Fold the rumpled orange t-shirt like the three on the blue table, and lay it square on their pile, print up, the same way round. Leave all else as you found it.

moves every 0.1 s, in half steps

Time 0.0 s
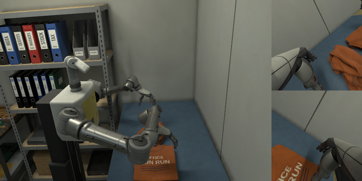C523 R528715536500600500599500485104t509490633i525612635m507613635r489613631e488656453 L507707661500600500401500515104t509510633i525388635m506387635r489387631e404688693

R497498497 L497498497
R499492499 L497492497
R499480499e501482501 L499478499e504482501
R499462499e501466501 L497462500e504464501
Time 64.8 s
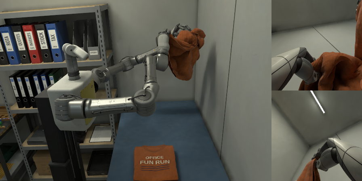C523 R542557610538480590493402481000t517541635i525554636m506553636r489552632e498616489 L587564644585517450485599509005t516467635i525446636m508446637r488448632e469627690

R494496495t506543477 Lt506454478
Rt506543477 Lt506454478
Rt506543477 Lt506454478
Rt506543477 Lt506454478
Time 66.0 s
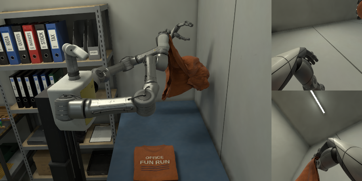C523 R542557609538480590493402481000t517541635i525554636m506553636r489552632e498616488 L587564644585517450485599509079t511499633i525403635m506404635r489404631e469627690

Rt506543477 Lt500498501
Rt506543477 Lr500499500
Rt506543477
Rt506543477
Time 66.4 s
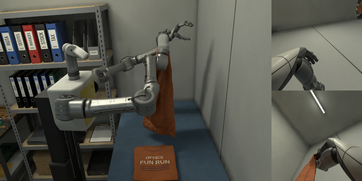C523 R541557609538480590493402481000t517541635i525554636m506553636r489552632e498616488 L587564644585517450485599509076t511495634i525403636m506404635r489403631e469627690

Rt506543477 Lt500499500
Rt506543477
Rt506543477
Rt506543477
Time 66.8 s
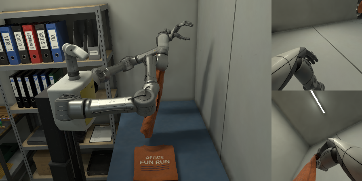C523 R542557609538480590493402481000t517541635i525554636m506553636r489552632e498616488 L587564644585517450485599509075t511495634i525403636m506404635r489403631e469627690

Rt506543477
Rt506543477
Rt506543477
Rt506543477
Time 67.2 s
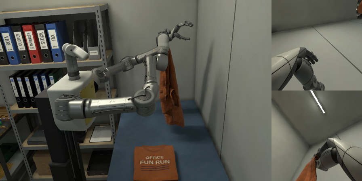C523 R542557609538480590493402481000t517541635i525554636m506553636r489552632e498616488 L587564644585517450485599509075t511495634i525403636m506404635r489403631e469627690

Rt506543477
Rt506543477
Rt506543477
Rt506543477
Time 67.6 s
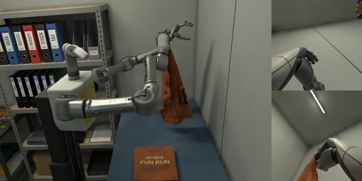C523 R542557609538480590493402481000t517541635i525554636m506553636r489552632e498616488 L587564644585517450485599509075t511495634i525403636m506404635r489403631e469627690

Rt506543477
Rt506543477
Rt506543477
Rt506543477
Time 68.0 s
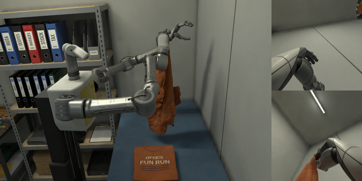C523 R542557609538480590493402481000t517541635i525554636m506553636r489552632e498616488 L587564644585517450485599509075t511495634i525403636m506404635r489403631e469627690

Rt506543477
Rt506543477
Rt506543477
Rt506543477
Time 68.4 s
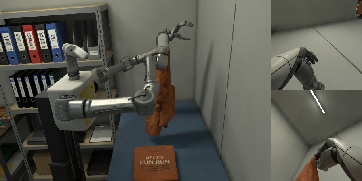C523 R542557609538480590493402481000t517541635i525554636m506553636r489552632e498616488 L587564644585517450485599509075t511495634i525403636m506404635r489403631e469627690

Rt506543477
Rt506543477
Rt506543477
Rt506543477
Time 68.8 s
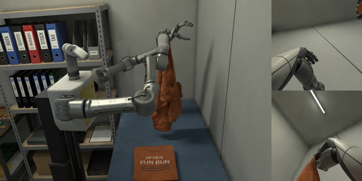C523 R542557609538480590493402481000t517541635i525554636m506553636r489552632e498616488 L587564644585517450485599509075t511495634i525403636m506404635r489403631e469627690

Rt506543477
Rt506543477
Rt506543477
Rt506543477
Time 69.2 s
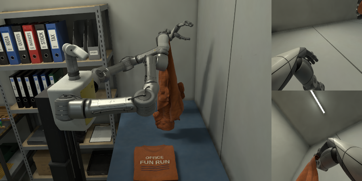C523 R542557609538480590493402481000t517541635i525554636m506553636r489552632e498616488 L587564644585517450485599509075t511495634i525403636m506404635r489403631e469627690

Rt506543477
Rt506543477
Rt506543477
Rt506543477
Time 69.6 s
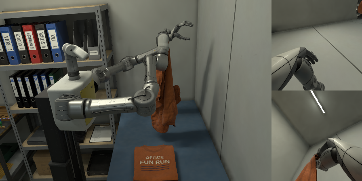C523 R542557609538480590493402481000t517541635i525554636m506553636r489552632e498616488 L587564644585517450485599509075t511495634i525403636m506404635r489403631e469627690

Rt506543477
Rt506543477
Rt506543477
Rt506543477
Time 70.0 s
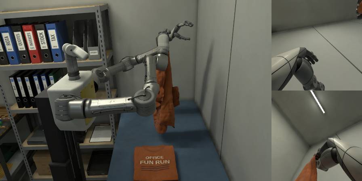C523 R542557609538480590493402481000t517541635i525554636m506553636r489552632e498616488 L587564644585517450485599509075t511495634i525403636m506404635r489403631e469627690

Rt506543477
Rt506543477
Rt506543477
Rt506543477
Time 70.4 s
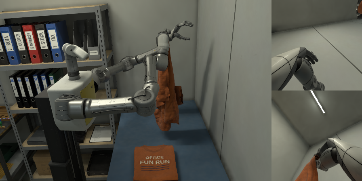C523 R542557609538480590493402481000t517541635i525554636m506553636r489552632e498616488 L587564644585517450485599509075t511495634i525403636m506404635r489403631e469627690

Rt506543477
Rt506543477
Rt506543477
Rt506543477
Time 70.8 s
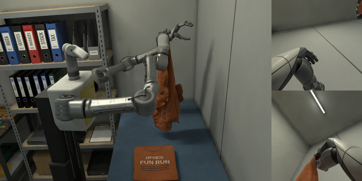C523 R542557609538480590493402481000t517541635i525554636m506553636r489552632e498616488 L587564644585517450485599509075t511495634i525403636m506404635r489403631e469627690

Rt506543477
Rt506543477
Rt506543477
Rt506543477
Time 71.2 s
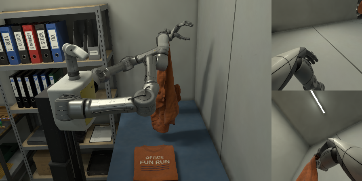C523 R542557609538480590493402481000t517541635i525554636m506553636r489552632e498616488 L587564644585517450485599509075t511495634i525403636m506404635r489403631e469627690

Rt506543477
Rt506543477
Rt506543477
Rt506543477
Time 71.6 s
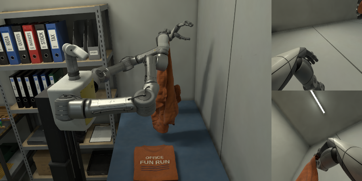C523 R542557609538480590493402481000t517541635i525554636m506553636r489552632e498616488 L587564644585517450485599509075t511495634i525403636m506404635r489403631e469627690

Rt506543477
Rt506543477
Rt506543477
Rt506543477
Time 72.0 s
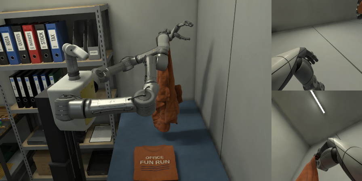C523 R542557609538480590493402481000t517541635i525554636m506553636r489552632e498616488 L587564644585517450485599509075t511495634i525403636m506404635r489403631e469627690

Rt506543477
Rt506543477
Rt506543477
Rt506543477
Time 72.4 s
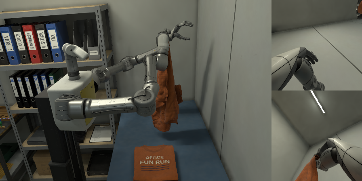C523 R542557609538480590493402481000t517541635i525554636m506553636r489552632e498616488 L587564644585517450485599509075t511495634i525403636m506404635r489403631e469627690

Rt506543477
Rt506543477
Rt506543477
Rt506543477
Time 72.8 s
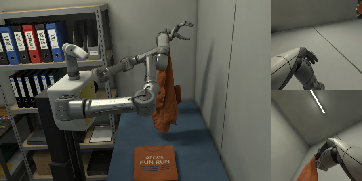C523 R542557609538480590493402481000t517541635i525554636m506553636r489552632e498616488 L587564644585517450485599509075t511495634i525403636m506404635r489403631e469627690

Rt506543477
Rt506543477
Rt506543477
Rt506543477
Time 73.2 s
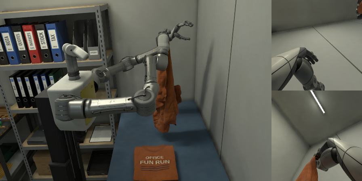C523 R542557609538480590493402481000t517541635i525554636m506553636r489552632e498616488 L587564644585517450485599509075t511495634i525403636m506404635r489403631e469627690

Rt506543477
Rt506543477
Rt506543477
Rt506543477
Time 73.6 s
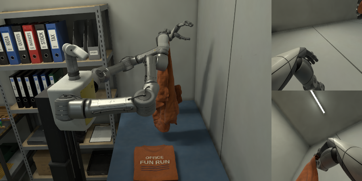C523 R542557609538480590493402481000t517541635i525554636m506553636r489552632e498616488 L587564644585517450485599509075t511495634i525403636m506404635r489403631e469627690

Rt506543477
Rt506543477
Rt506543477
Rt506543477
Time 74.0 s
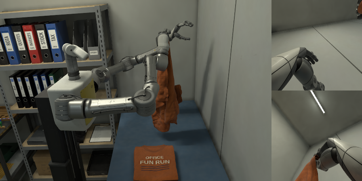C523 R542557609538480590493402481000t517541635i525554636m506553636r489552632e498616488 L587564644585517450485599509075t511495634i525403636m506404635r489403631e469627690

Rt506543477
Rt506543477
Rt506543477
Rt506543477
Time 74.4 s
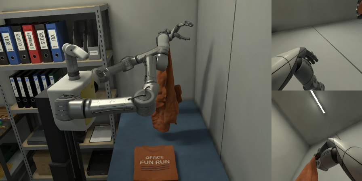C523 R542557609538480590493402481000t517541635i525554636m506553636r489552632e498616488 L587564644585517450485599509075t511495634i525403636m506404635r489403631e469627690

Rt506543477
Rt506543477
Rt506543477
Rt506543477
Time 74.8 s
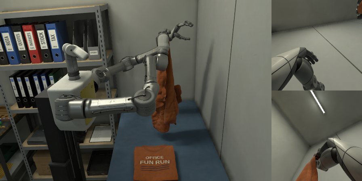C523 R542557609538480590493402481000t517541635i525554636m506553636r489552632e498616488 L587564644585517450485599509075t511495634i525403636m506404635r489403631e469627690

Rt506543477
Rt506543477
Rt506543477
Rt506543477
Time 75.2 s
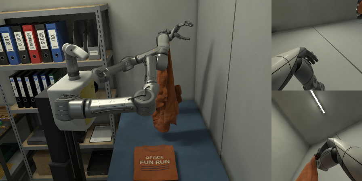C523 R542557609538480590493402481000t517541635i525554636m506553636r489552632e498616488 L587564644585517450485599509075t511495634i525403636m506404635r489403631e469627690

Rt506543477
Rt506543477
Rt506543477
Rt506543477
Rt506543477
Rt506543477
Rt506543477
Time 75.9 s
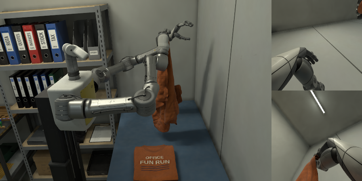C523 R542557609538480590493402481000t517541635i525554636m506553636r489552632e498616488 L587564644585517450485599509075t511495634i525403636m506404635r489403631e469627690

Rt506543477
Rt506543477
Rt506543477
Rt506543477
Rt506543477
Rt506543477
Rt506543477
Rt506543477
Rt506543477
Rt506543477
Rt506543477
Rt506543477
Rt506543477
Rt506543477
Rt506543477
Rt506543477
Rt506543477
Rt506543477
Rt506543477
Rt506543477
Rt506543477
Rt506543477
Rt506543477
Rt506543477
Rt506543477 L499496501497498500500
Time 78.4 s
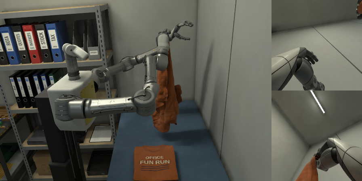C523 R542557609538480590493402481000t517541635i525554636m506553636r489552632e498616488 L587564644585517450485599509075t511495634i525403636m506404635r489403631e469627690

Rt506543477 L503494511492496500500
Rt506543477 L508496524485492502500
Rt506543477 L513506536482488505500
Rt506543477 L515520546478486510500e526562475
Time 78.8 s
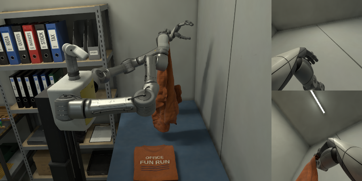C523 R541557609538480590493402481000t517541635i525554636m506553636r489552632e498616488 L589564648587515452484599501075t511495634i525403636m506404635r489403631e472632688

Rt506543477 L515538552475488515500e528578466
Rt506543477 L511564550477494520500e526592459
Rt506543477 L504586547481502524500e522598452
Rt506543477 L492614536487510526500e514604448
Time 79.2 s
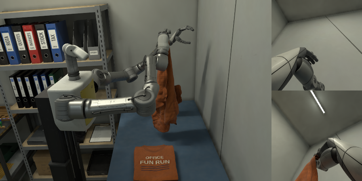C523 R542557609538480590493402481000t517541635i525554636m506553636r489552632e498616488 L592577660587518454471594482075t511495634i525403636m506403635r489403631e476650681

Rt506543477 L483646519499518531500e504602447
Rt506543477 L469670502512528532500e493596451
Rt506543477 L448672483520538523500e488588451
Rt506543477 L424658471522546509500e482582451
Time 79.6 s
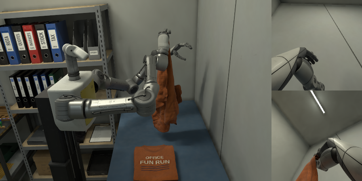C523 R542557609538480590493402481000t517541635i525554636m506553636r489552632e498616488 L586610662572536441451587493075t511495634i525403636m506403635r489403631e475671670

Rt506543477 L405636468522548493500e479574454
Rt506543477 L397612471522546482500e477564457
Rt506543477 L397590477517542475500e478554461
Rt506543477 L407570483514534472500e483542468
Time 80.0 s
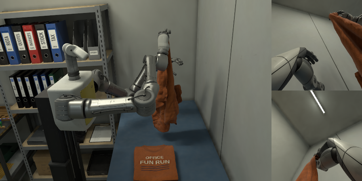C523 R541557609538480590493402481000t517541635i525554636m506553636r489552632e498616488 L568633656557539428460590517075t511495634i525403636m506403635r489403631e468687661

R497498497t506543477 L424554488510526474500e486532474
Rt506543477 L443536492506518478500e492518482
Rt506543477 L464520495504512487500e497506492
Rt506543477
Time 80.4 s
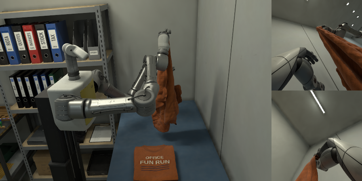C523 R542557609538480590493402481000t517541635i525554636m506553636r489552632e498616488 L553644654552534422481594528075t511495634i525403636m506403635r489403631e465693656

Rt506543477
Rt506543477
Rt506543477
Rt506543477
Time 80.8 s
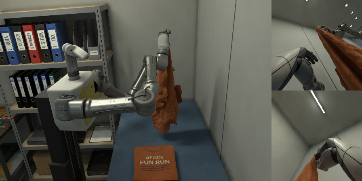C523 R542557609538480590493402481000t517541635i525554636m506553636r489552632e498616488 L553644654551534421481594528075t511495634i525403636m506403635r489403631e465692656

Rt506543477
Rt506543477
Rt506543477 L497496497
Rt506543477
Rt506543477
Rt506543477 L497496497
Rt506543477
R496496496500502500500t506543477
R495494493500506500500t506543477
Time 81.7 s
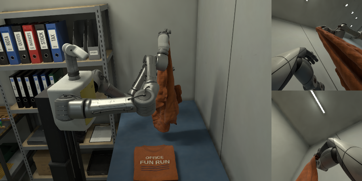C523 R542557609539480590492402481000t517541635i525554636m506553636r489552632e498616488 L553644654551534421481594528075t511495634i525403636m506403635r489403631e465692656

R495490487499512501500t506543477
R496488483499518501500t506543477
R498486482499520501500t506543477
R498486482499522501500t506543477
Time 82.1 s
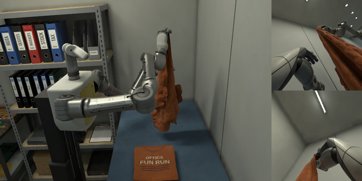C523 R543555606550481585491402483000t517541635i525554636m506553636r489552632e498611485 L553644654551534421481594528075t511495634i525403636m506403635r489403631e465692656

R496484483499522501500t506543477
R498484485499522501500t506543477
R499484483499522501500t506543477
R498486482499522501500t506543477
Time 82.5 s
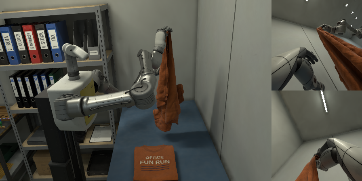C523 R544553603562482576490402485000t517541635i525554636m506553636r489552632e497604483 L553644654551534421481594528075t511495634i525403636m506403635r489403631e465692656

R498484482499522501500t506543477
R499484480499522501500t506543477
R499484483497520503500t506543477
R498486485497520503500t506543477
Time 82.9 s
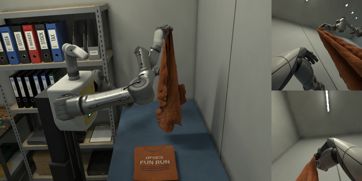C523 R545550599573484566490401488000t517541635i525554636m506553636r489552632e496598482 L553644654551534421481594528075t511495634i525403636m506403635r489403631e465692656

R499486483500522503500t506543477
R499486483500522503500t506543477
R499486483499522501500t506543477
R499484483499522501500t506543477
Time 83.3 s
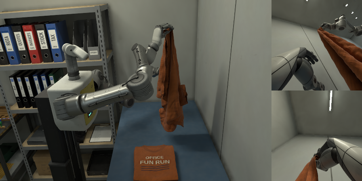C523 R546548596583486554489401491000t517541635i525554636m506553636r489552632e495593483 L553644654551534421481594528075t511495634i525403636m506403635r489403631e465692656

R499484483499522501500t506543477
R499484483499522501500t506543477
R499486483499522501500t506543477
R499486483499522501500t506543477e494478516
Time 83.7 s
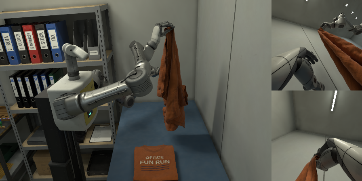C523 R547546592590488541489401493000t517541635i525554636m506553636r489552632e493588485 L553644654551534421481594528075t511495634i525403636m506403635r489403631e465692656

R499486483499522501500t506543477e492476517
R499484483499522501500t506543477
R501484484499522501500t506543477e498492520
R501484484500522503500t506543477e504508520
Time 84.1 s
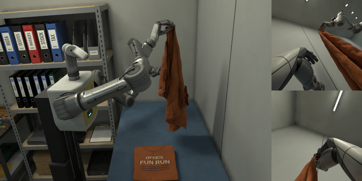C523 R548543589596489527490401496000t517541635i525554636m506553636r489552632e492584487 L553644654551534421481594528075t511495634i525403636m506403635r489403631e465692656

R501486484500522503500t506543477e508522524
R501488484499522501500t506543477e510528525
R502486483499522501500t506543477e510528525
R499484483499522501500t506543477e508526526
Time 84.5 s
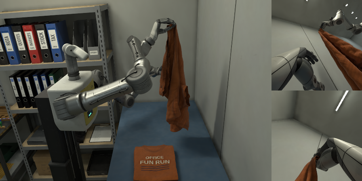C523 R549541585599491512491400498000t517541635i525554636m506553636r489552632e494588492 L553644654551534421481594528075t511495634i525403636m506403635r489403631e465692656

R499486483500520500500t506543477e507524525
R498490487500514500500t506543477e505522521
R500492492500510500500t506543477e504514517
Rt506543477
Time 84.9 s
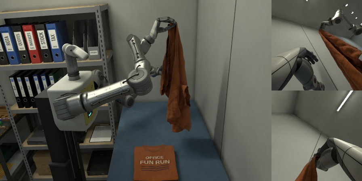C523 R550539583600492502492400500000t517541635i525554636m506553636r489552632e495592495 L553644654551534421481594528075t511495634i525403636m506403635r489403631e465692656

Rt506543477
Rt506543477
Rt506543477
Rt506543477
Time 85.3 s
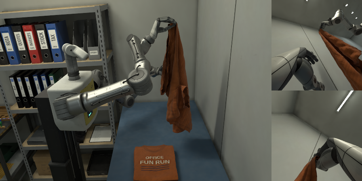C523 R550539583600492502492400500000t517541635i525554636m506553636r489552632e495592496 L553644654551534421481594528075t511495634i525403636m506403635r489403631e465692656

Rt506543477
Rt506543477
Rt506543477
Rt506543477
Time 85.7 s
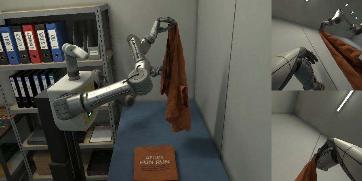C523 R550539583600492502492400500000t517541635i525554636m506553636r489552632e495592496 L553644654551534421481594528075t511495634i525403636m506403635r489403631e465692656

Rt506543477
Rt506543477
Rt506543477
Rt506543477
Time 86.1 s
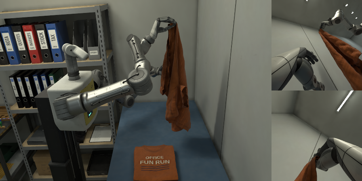C523 R550539583600492502492400500000t517541635i525554636m506553636r489552632e495592495 L553644654551534421481594528075t511495634i525403636m506403635r489403631e465692656

Rt506543477
Rt506543477
Rt506543477
Rt506543477
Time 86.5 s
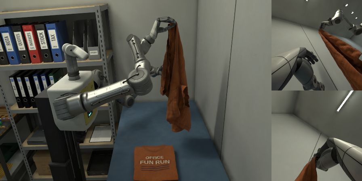C523 R550539583600492502492400500000t517541635i525554636m506553636r489552632e495592495 L553644654551534421481594528075t511495634i525403636m506403635r489403631e465692656

Rt506543477
Rt506543477
Rt506543477
Rt506543477
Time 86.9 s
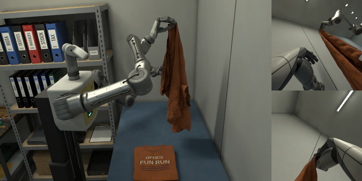C523 R550539583600492502492400500000t517541635i525554636m506553636r489552632e495592495 L553644654551534421481594528075t511495634i525403636m506403635r489403631e465692656

Rt506543477
Rt506543477
Rt506543477
Rt506543477
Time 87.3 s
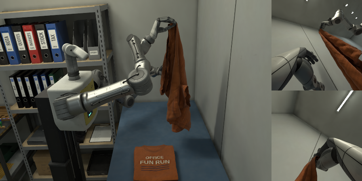C523 R550539583600492502492400500000t517541635i525554636m506553636r489552632e495592495 L553644654551534421481594528075t511495634i525403636m506403635r489403631e465692656

Rt506543477
Rt506543477
Rt506543477
Rt506543477
